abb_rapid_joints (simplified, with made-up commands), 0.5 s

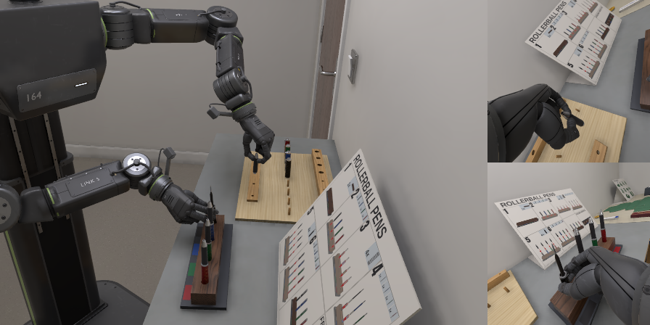R joints 19 7 -68 96 -37 -63 138, 468 122 72, 49 69 -53, 81 -58 0, 8, tips 13 29 105, 20 49 105, 5 50 105, -9 35 47, -18 35 43. L joints 88 71 -110 120 41 -51 68, 488 280 145, 0 0 -100, -100 4 0, 2, tips 15 -28 90, 15 -47 92, 6 -38 53, -9 -36 47, -18 -35 43. Torso joints 798. Base. Camera 977 -480 616, -51 73 -46, 81 58 2
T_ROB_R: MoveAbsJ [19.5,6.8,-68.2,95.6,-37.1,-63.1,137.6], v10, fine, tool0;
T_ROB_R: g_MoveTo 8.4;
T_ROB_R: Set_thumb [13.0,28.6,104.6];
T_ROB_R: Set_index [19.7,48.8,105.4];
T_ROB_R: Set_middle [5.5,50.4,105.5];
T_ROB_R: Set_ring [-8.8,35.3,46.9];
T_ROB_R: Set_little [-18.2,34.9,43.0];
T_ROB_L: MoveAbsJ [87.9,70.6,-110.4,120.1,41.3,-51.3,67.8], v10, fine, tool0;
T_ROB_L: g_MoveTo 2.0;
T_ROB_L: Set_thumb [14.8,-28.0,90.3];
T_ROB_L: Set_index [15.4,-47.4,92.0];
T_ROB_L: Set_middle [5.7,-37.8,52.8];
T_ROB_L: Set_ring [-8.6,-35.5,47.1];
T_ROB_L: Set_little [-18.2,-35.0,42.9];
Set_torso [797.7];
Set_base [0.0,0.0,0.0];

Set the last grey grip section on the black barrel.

T_ROB_R: MoveAbsJ [19.9,7.1,-68.8,95.6,-36.9,-63.4,138.3], v10, fine, tool0;
T_ROB_R: g_MoveTo 0.0;
T_ROB_R: Set_thumb [13.8,38.8,101.5];
T_ROB_R: Set_index [19.7,43.9,104.4];
T_ROB_R: Set_middle [5.1,45.9,103.7];
T_ROB_R: Set_ring [-9.0,35.5,46.6];
T_ROB_R: Set_little [-17.8,34.9,43.0];
T_ROB_L: MoveAbsJ [92.6,53.2,-106.6,128.1,44.2,-73.1,88.2], v300, fine, tool0;
T_ROB_L: g_MoveTo 0.0;
T_ROB_L: Set_thumb [15.2,-32.9,88.6];
T_ROB_L: Set_index [16.3,-42.4,89.1];
T_ROB_L: Set_middle [5.7,-37.8,52.7];
T_ROB_L: Set_ring [-8.9,-34.9,47.6];
T_ROB_L: Set_little [-17.9,-35.1,43.0];
Set_torso [799.0];
